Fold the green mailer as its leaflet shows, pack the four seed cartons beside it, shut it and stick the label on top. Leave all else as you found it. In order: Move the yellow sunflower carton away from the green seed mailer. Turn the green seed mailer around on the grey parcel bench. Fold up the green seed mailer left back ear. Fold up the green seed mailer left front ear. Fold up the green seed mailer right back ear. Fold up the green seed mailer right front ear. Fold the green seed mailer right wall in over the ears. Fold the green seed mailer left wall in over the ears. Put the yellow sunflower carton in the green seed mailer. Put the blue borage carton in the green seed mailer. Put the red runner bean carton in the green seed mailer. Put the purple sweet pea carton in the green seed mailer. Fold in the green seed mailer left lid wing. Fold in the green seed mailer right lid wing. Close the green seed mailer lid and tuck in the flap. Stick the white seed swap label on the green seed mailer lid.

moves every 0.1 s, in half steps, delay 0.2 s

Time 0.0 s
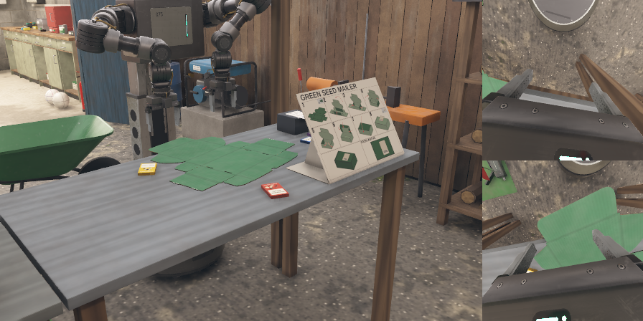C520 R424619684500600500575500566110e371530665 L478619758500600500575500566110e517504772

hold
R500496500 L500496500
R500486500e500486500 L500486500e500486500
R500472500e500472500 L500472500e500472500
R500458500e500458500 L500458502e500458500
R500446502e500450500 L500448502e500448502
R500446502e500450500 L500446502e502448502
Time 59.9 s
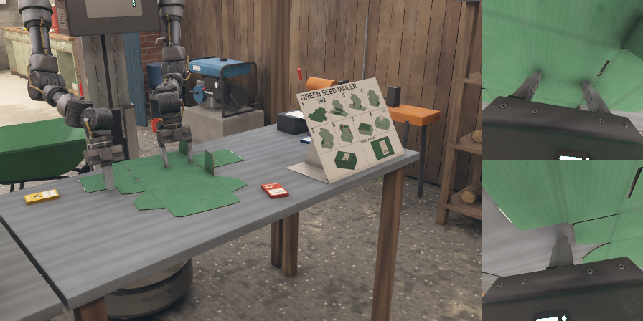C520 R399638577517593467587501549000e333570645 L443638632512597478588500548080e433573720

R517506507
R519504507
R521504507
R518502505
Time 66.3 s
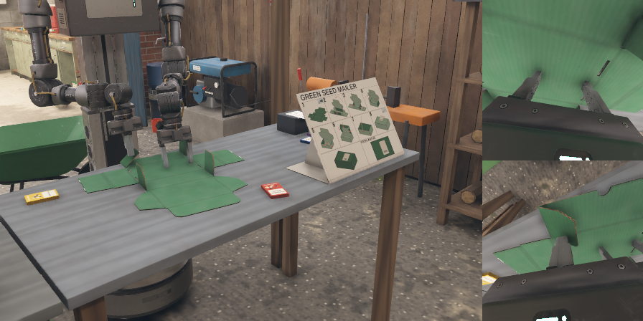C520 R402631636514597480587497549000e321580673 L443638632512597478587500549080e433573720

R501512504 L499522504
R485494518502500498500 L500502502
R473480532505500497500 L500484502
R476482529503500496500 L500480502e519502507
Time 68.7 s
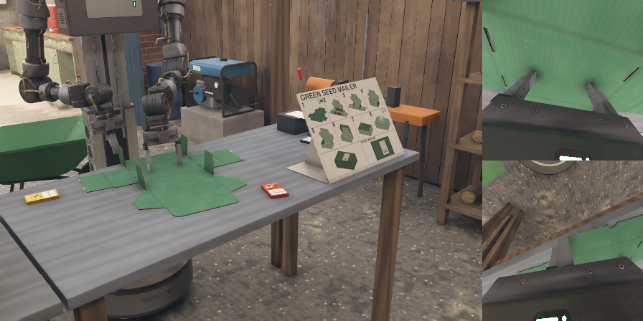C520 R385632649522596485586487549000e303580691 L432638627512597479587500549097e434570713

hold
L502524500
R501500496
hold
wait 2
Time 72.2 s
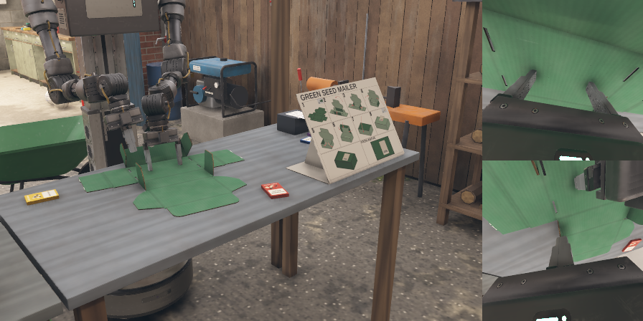C520 R416615594528592473587488547000e343573658 L432638627512597478587500549097e435570714

R555562403487500492500
R536572434491502495500
R515570464494502497500
R501548496
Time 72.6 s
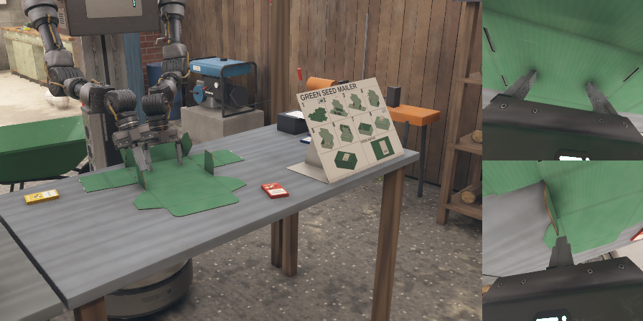C520 R426624576531589466587488548000e350566646 L432638627512597478587500549097e435570714

R490522515
R487502522
R489488523
R489484523
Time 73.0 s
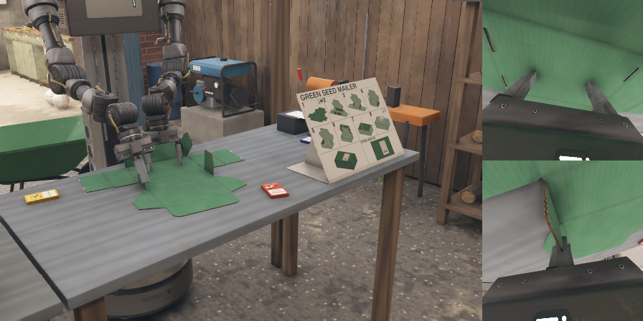C520 R425630577532588464587487547000e351565645 L432638627512597478587500549097e435570714

R488480527504500503500
R484476530
R483470536506498503500
R480470540506498503500
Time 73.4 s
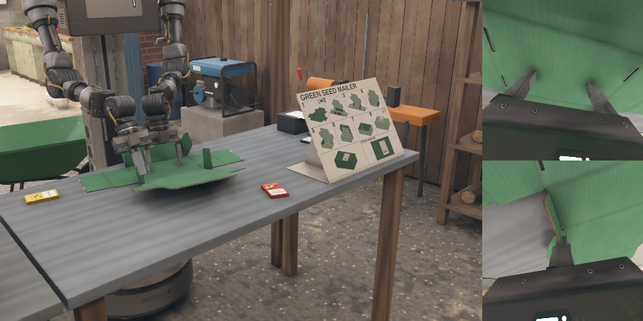C520 R423625581532588465587488547000e346569649 L432638627512597478587500549097e435570714

R477476547
R472488555507500505500
R471496558509500505500
R472506556509498505500
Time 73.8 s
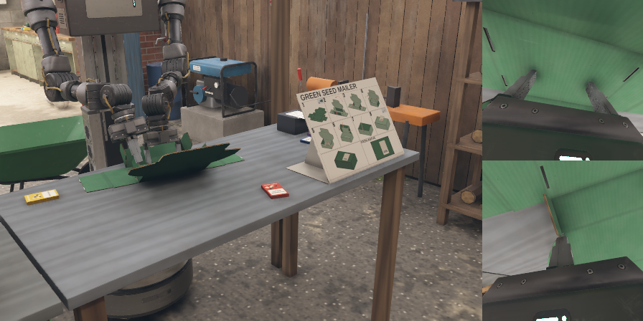C520 R419618588532589466587487548000e343572654 L432638627512597478587500549097e435570714

R474514553507498505500
R477522547
R480528538505500505500
R486532526
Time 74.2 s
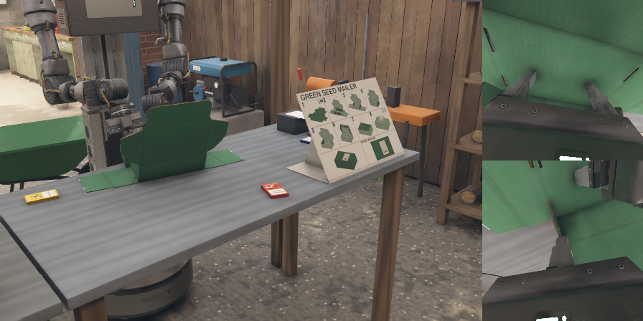C520 R414617599530591470587487548000e338576662 L432638627512597478587500549098e435570714

R492532515
R495528507
hold
hold
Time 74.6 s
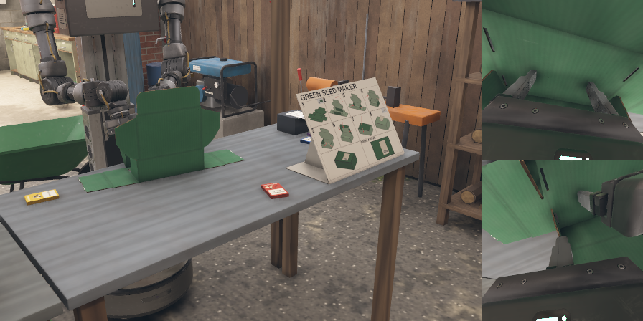C520 R411620605529591471587488548000e334577666 L432638627513597478587500549098e435570714

R503518492
hold
R503518492502500500500 L503516507
L503488507
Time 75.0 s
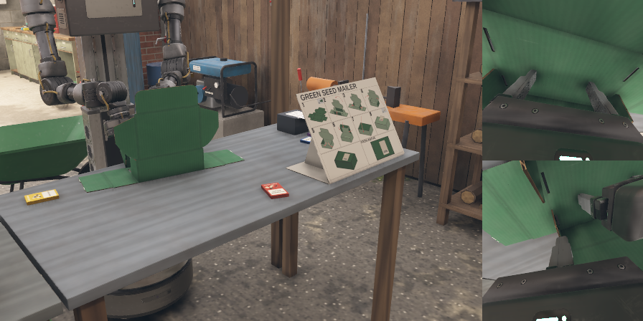C520 R411621606529591471587488548000e333578666 L432638627513597477587500549098e435570714

L504460511502508498500
L508438511497518492500
L511424524494530485500
L515404533491542480500
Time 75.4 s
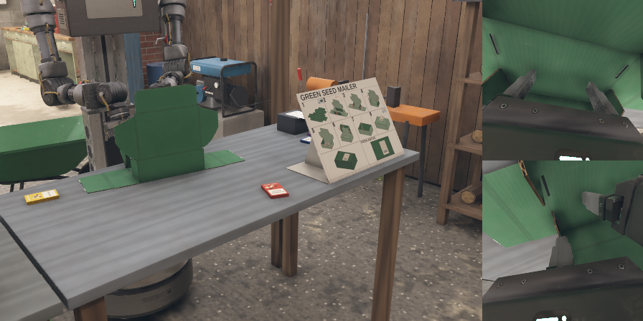C520 R411621605529592472587487548000e334578667 L433632628513596477590498544098e437572718

L520402541493556477500
L527424550500570472500
L532450555511582469500
L536472560519590466500
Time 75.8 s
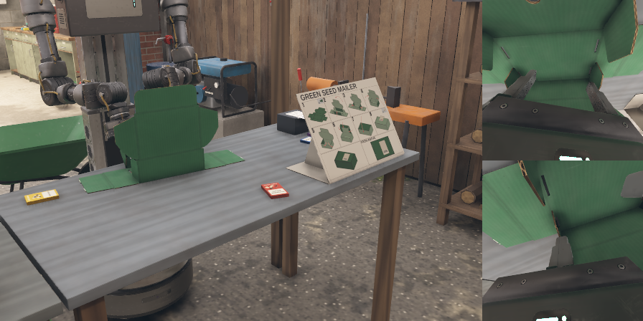C520 R411621605529591472587487548000e334578667 L436616635517593468598487516098e444574726

L538482560523592467500
L537488562523592465500
L536498558525590469500
L533512551526586473500
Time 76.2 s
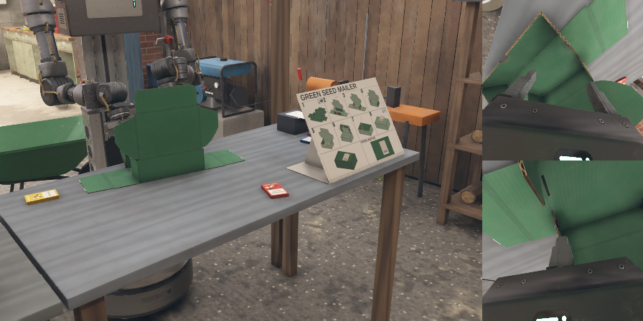C520 R411621605529591472587487548000e334578666 L442609647518593468584469457098e444577736

L527530538529566484500
L517548523530534500500
L512550504525510508500
L510538489513500506500
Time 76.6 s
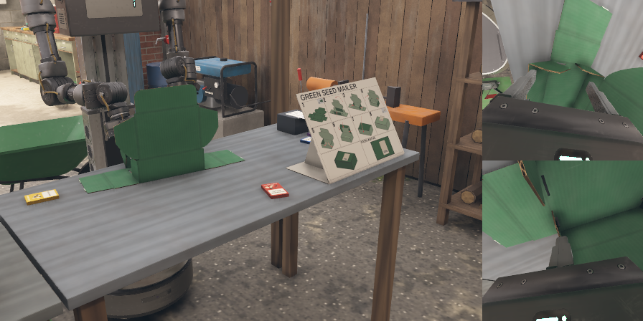C520 R411621605529591472587487548000e334578666 L448612656516595475546470417098e435580742

L513518480506498503492
L514504476506498503500
L517496468509500505484
L520498460513500508500
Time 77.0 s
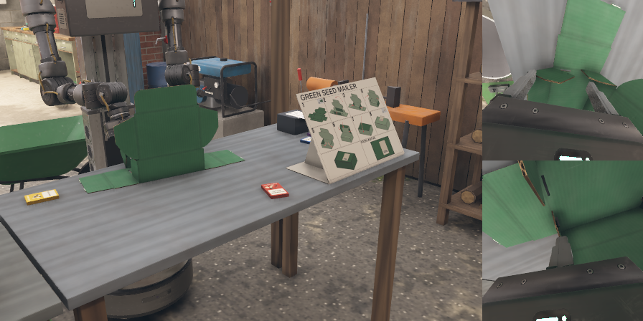C520 R411621605529591472587487548000e334578667 L450619655512598484546480414098e434579736

L525504453517498509496
L527512451519498509500
L524516459515500508500
L519518468511500506500
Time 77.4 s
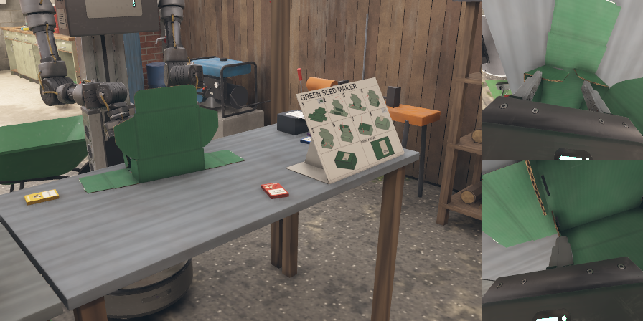C520 R411621605529591472587487548000e334578666 L454618647507600494548491412078e434575724

L513518478508500503500
L508520487
L503518492
L497518495
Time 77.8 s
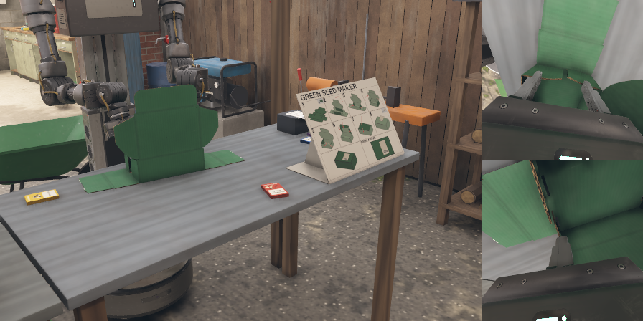C520 R411621605529591472587487548000e334578666 L457621641503600502547501412078e439569713

L494516497
hold
hold
hold
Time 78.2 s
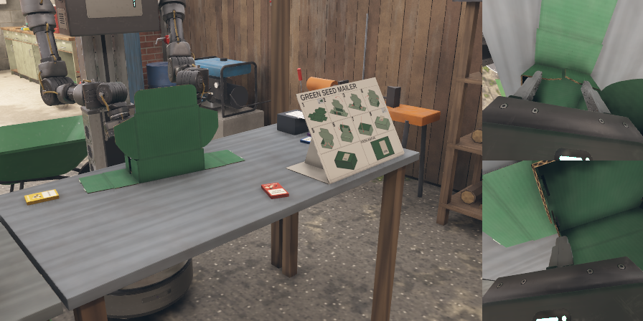C520 R411621605529591471587487548000e334578666 L457621641503600503547501412078e440568712

hold
hold
R502504498 L498518500498498500504
R502494500502500500500 L500520498
R496474501 L500522498
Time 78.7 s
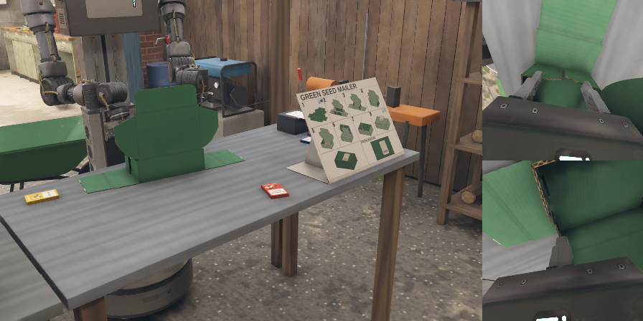C520 R411621605529591471587487548000e334578666 L457621640503600503547501412078e440568712

R482458499500500502500 L500522500498500500500
R440472495499500506500
R403500488499498510500
R383528471499498510500
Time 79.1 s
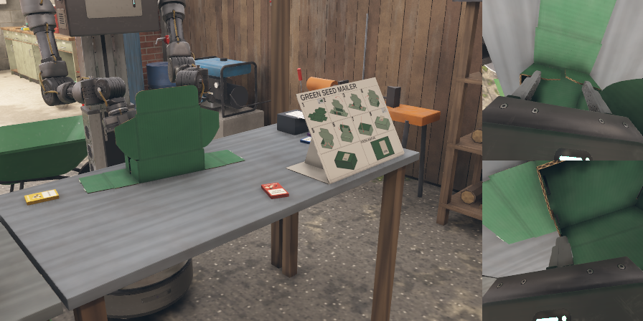C520 R409615605529591471587488548000e332578669 L458621640503600502548500412081e441568712

R386546453498500512500
R395558442498500512500
R402564437498500512500
R410566436499500510500
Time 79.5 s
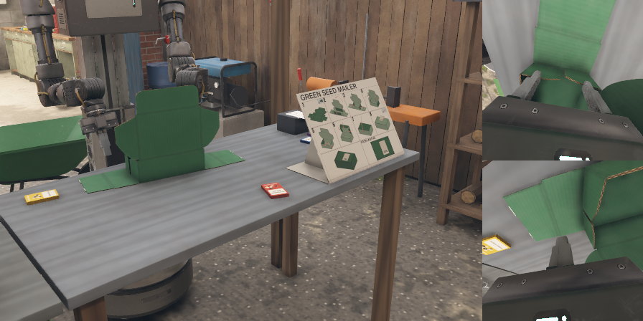C520 R389619601523593471587493549000e326580674 L458621640503600501548500412081e441568712

R418562442499500510500
R447556462
R478550483499500504500
R503534496
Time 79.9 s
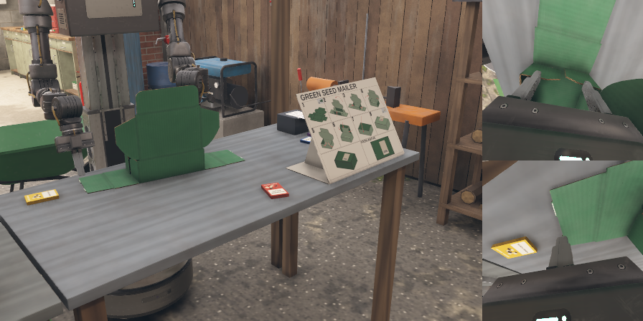C520 R370632589517594470587500549000e319580670 L458621640503600501548500412081e441568712

R510518501
R515506506
R517504509
R521502509
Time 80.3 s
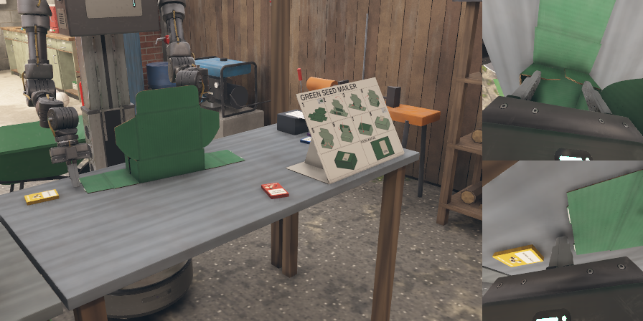C520 R368639587516594469587501549000e317579667 L458621640503600501548500412081e441568712

R521502507
R516500504
R516496504
R514484504
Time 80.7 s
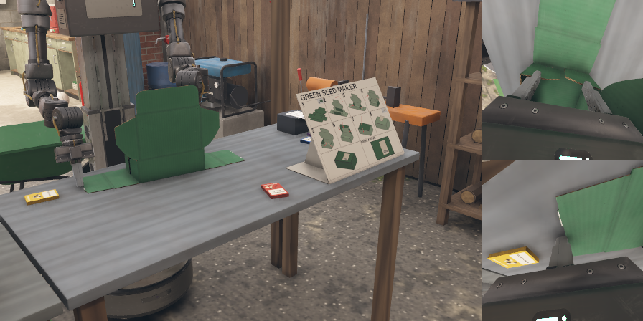C520 R371639589515594469587502548000e317579667 L457621640503600501548500412081e441568712

R516474504503498496500 L501522504
R521462507505498493500
R527456508508498487500 L501522506
R536454513511500481500
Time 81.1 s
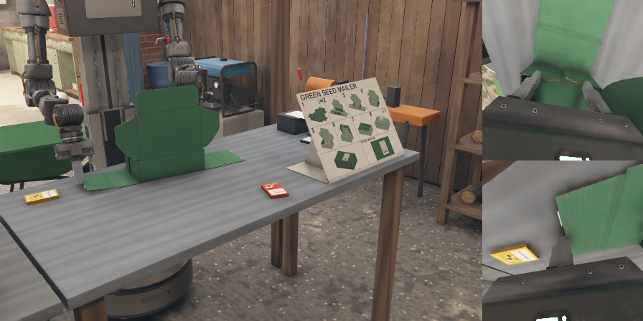C520 R371636589515594469587502548000e317579668 L457621640504600501548500412081e441568712

R542458518511500477500e591498540
R532476517509500483500e564496521
R519494509e518498499
Re488500484 L499522504
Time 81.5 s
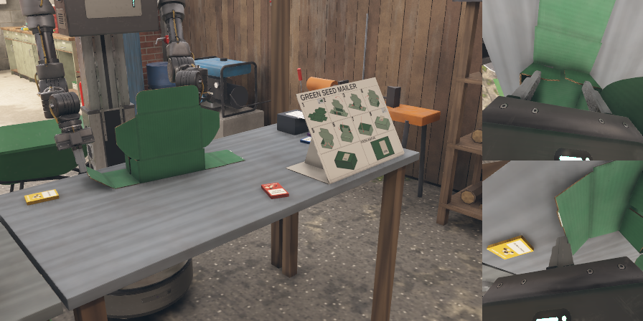C520 R375626591525593474587490548000e330580674 L457621640503600501548500412081e441568712

R506506501503500496518e486500482
R517500507506500487500e521496495
R527496512509500477538e557492508
R529508512512500475500e564488505 L501522504
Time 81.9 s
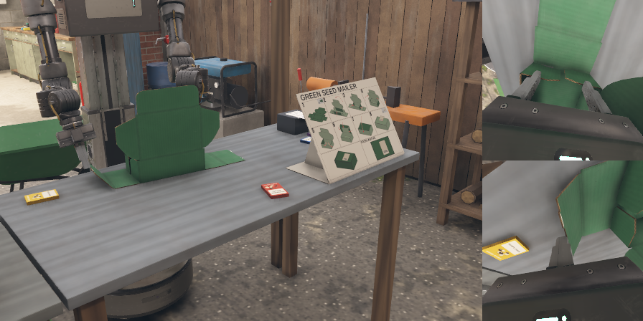C520 R377625592528593476587486548000e331579672 L457621640503600502548500412081e441568712

R519524509513500482540e545490494
R506528501512498490500e520494487
R495526495507498493527
R491520491505500493500
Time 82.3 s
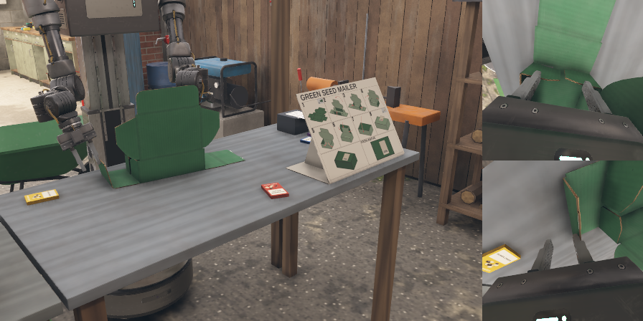C520 R381626594541589482584471546046e341578673 L457621640503600501548500412081e440568712

R491518491503502492500
R495512493501502494500
hold
hold
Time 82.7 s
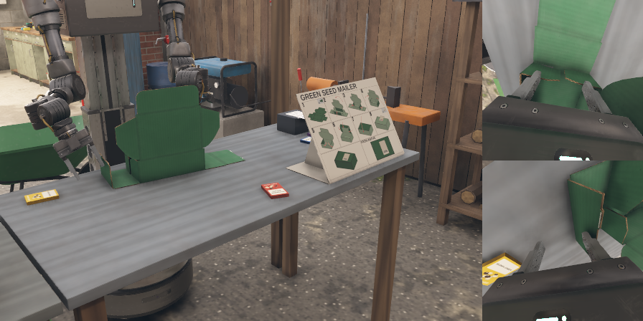C520 R379630593547587485582464545073e341577670 L457621640503600501548500412081e441568712

hold
hold
Re477504491
Re452506481
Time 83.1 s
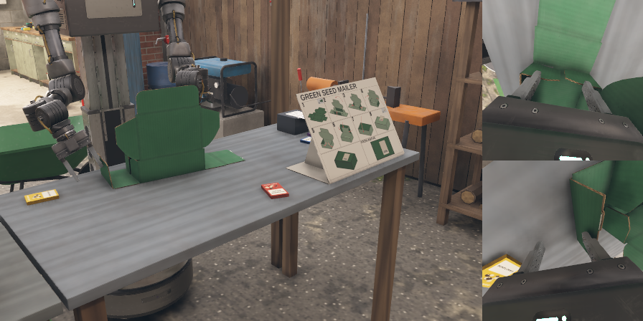C520 R378630593547587485582464545073e341577670 L457621640503600501548500412081e441568712

Re437506475
Re433502472
Re432500470
R504502499e430496466
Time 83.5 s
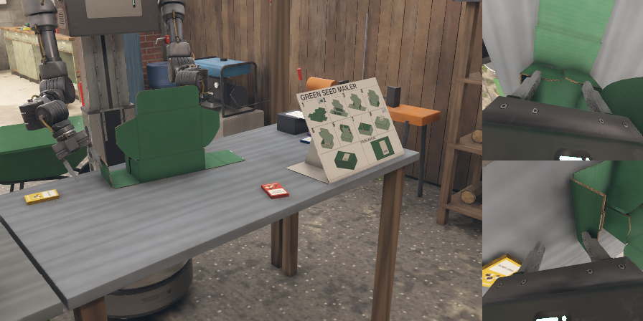C520 R378630593547587485582464545073e333578667 L457621640503600501548500412081e441568712

Re433492464
Re433488460
Re435486458
R508496501501500492500e444488472
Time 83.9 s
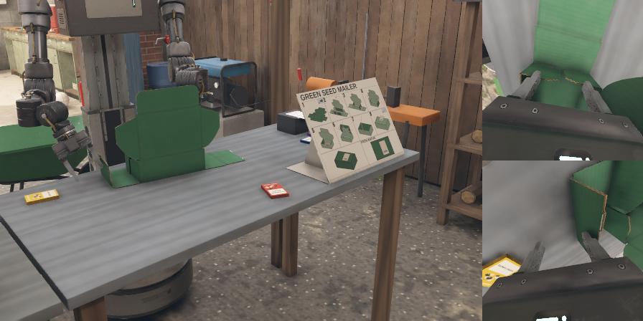C520 R378630593547587485582464545073e316577660 L457621640503600501548500412081e441568712

R517484507501502482500e462496497
R530474515502504472500
R543468522501506468500
R555478528502508462500
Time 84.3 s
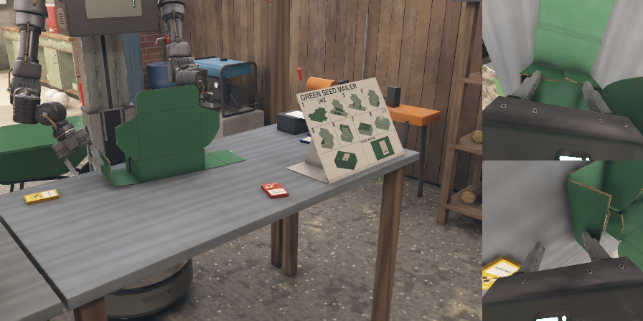C520 R381627595555582484578456543073e308576658 L457621640503600501548500412081e441568712

R558494531502512458497
R549514525504514458500
R540528520503512464490
R530524515502510472500
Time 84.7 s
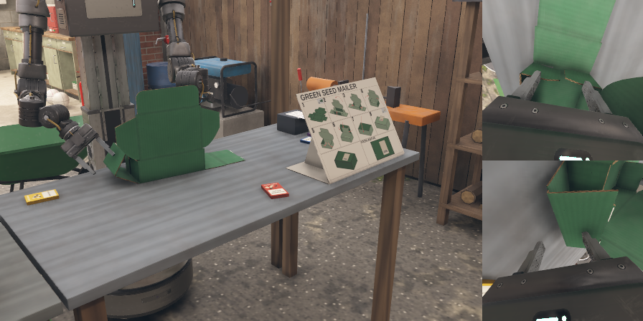C520 R391625600574564480567435537073e311579669 L457621640503600501548500412081e440568712

R526508514503506482496
R525490512
R525478510499498504496
R527474510497494518500
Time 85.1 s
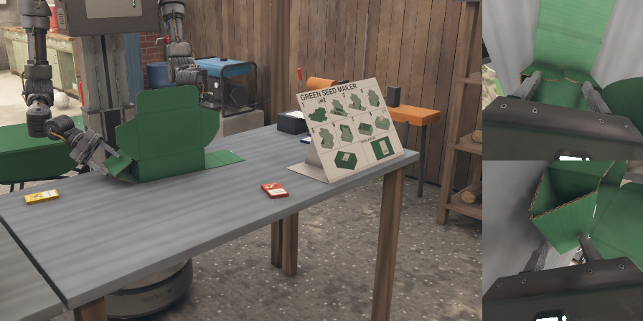C520 R395627603581554477559426533059e313580674 L457621640503600501548500412081e441568712

R532474513498490530497
R538478514497486538500
R540484516498484544500
R538490514498486544500
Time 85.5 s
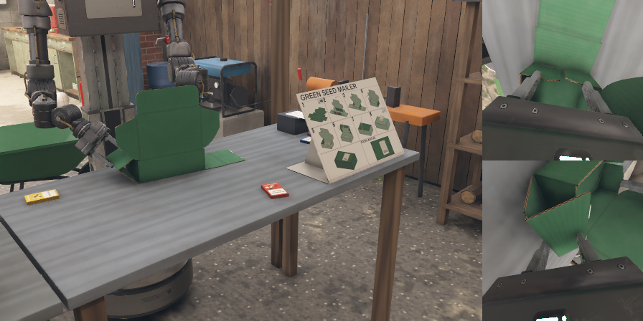C520 R400622606574564479566435537053e316581674 L457621640503600502548500412081e441568712

R538494516498488544494
R536496513497492536500
R534500513494496527495
R525510508489500521500
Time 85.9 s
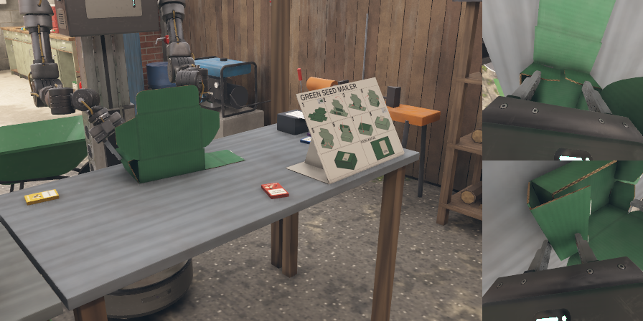C520 R407619609555582484578456544047e324579667 L457621640503600501548500412081e441568712

R514520504487500518500
R506532499487500518500
R507536495487500520500
R507542491485500522500
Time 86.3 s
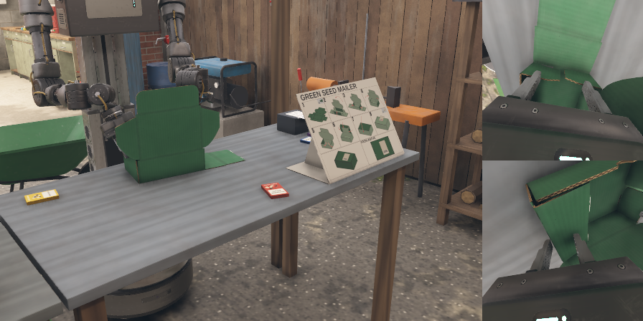C520 R411621611543588478583471547042e327578664 L457621640503600501548500412081e440568712

R510546489482500524500
R508550487482500524500
R508548487483502522484
R502536486488502514500
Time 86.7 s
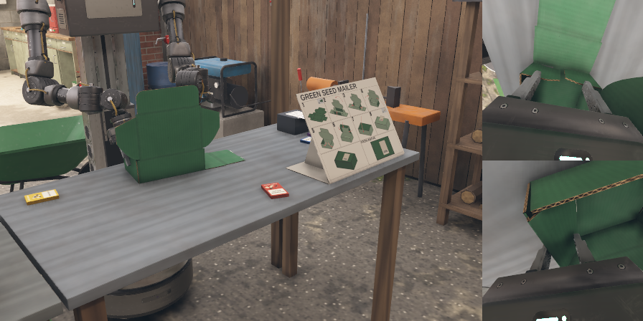C520 R412629610529590469586489549042e324575655 L457621640503600501548500412081e441568712

R496518489495500507470
R491506491
R495502493
R497502495
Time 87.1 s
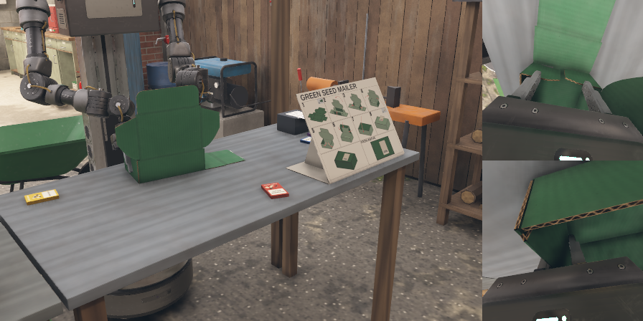C520 R411634608521590462587500549018e326572648 L457621640503600501548500412081e441568712

R497502493500500500492
R495502493500500500493
R499502496500500500495
R499510496500500500495
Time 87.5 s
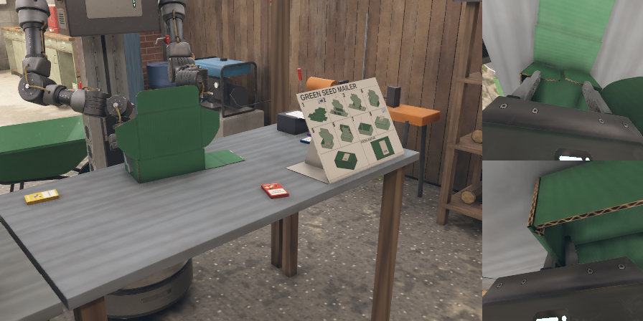C520 R410634607522590462587500549010e325572648 L457621640503600501548500412081e440568712

R501520496500500500495
R501530496
R501538496500500500510
R501542496
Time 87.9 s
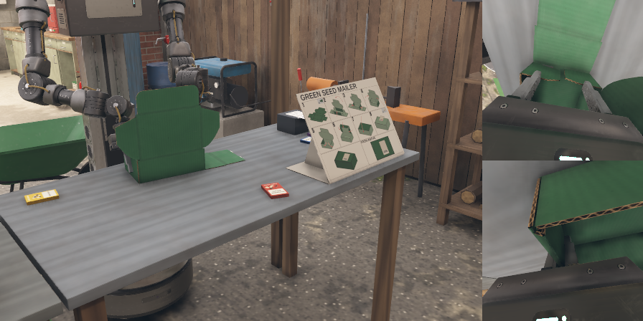C520 R410634607522590462587500549009e325572647 L457621640503600501548499412081e441568712

hold
R501528492
R501534492
R501536492500500500491
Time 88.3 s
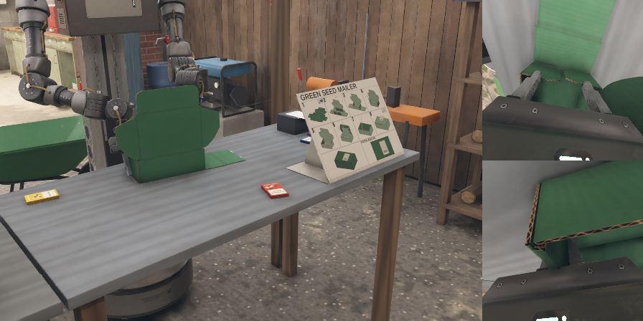C520 R410637608522590463587499549019e325572648 L457621640503600501548500412081e441568711

hold
R501526490
R499512490
R499508490
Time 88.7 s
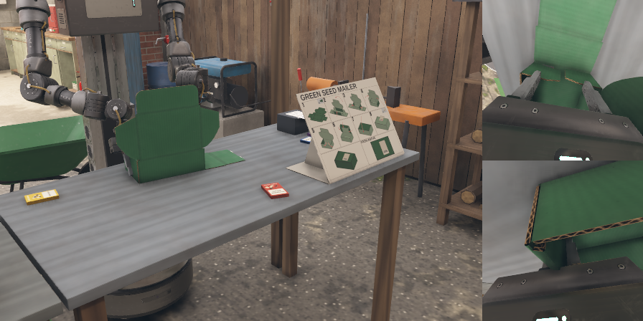C520 R410637608522591464587498550013e326573648 L457621640502600502548500412081e441568711

R501508490494500499497
hold
hold
R503496492
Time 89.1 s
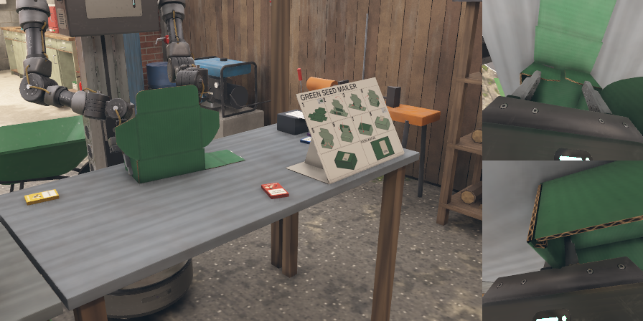C520 R409637608521591464587500549010e325573649 L457621640503600502548500412081e440568711

R505484495
R505482495498500498496
R505488495498500498500
R505498495
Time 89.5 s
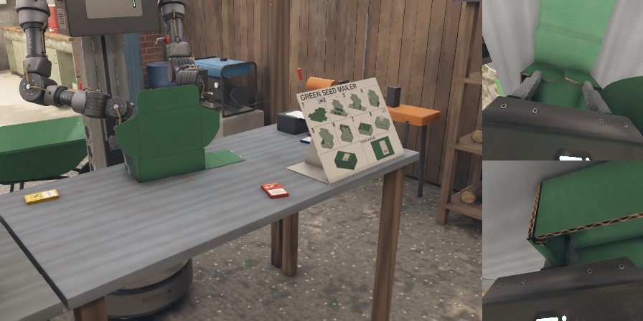C520 R410635608520591463587501549009e325573648 L457621640503600502548500412081e440568712

R503508494
R503514494
R503516496
R503520496
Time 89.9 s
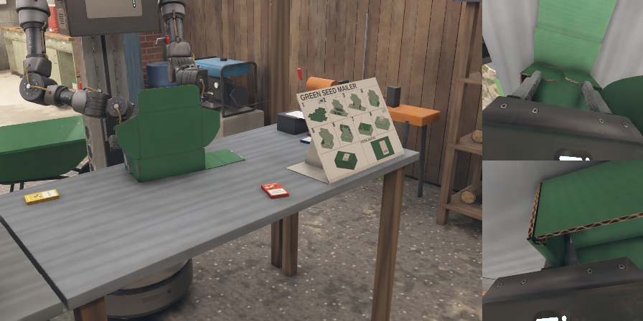C520 R410636607521591463587500549009e325573648 L457621640503600502548500412081e440568712

R503526496
R503532496
R503540496
hold
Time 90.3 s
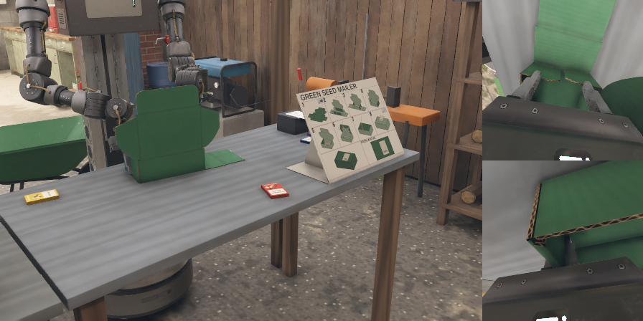C520 R410636607521590463587500549009e325572648 L457621640503600501548500412081e441568711

R505538497500500498509
R505526497
R503516496
R505508497
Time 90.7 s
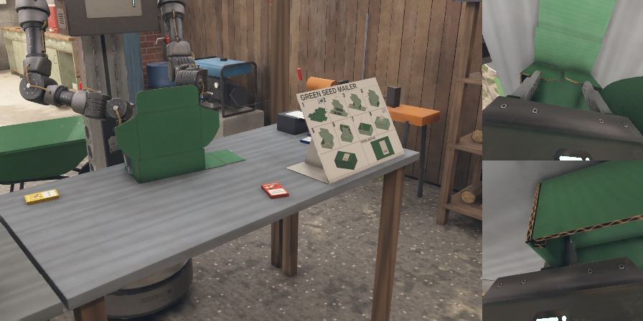C520 R410637607521591463587500549010e326573648 L457621640503600502548500412081e441568711

R505508497
R503508496
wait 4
R505516497
R505524497
R503530496e502494488
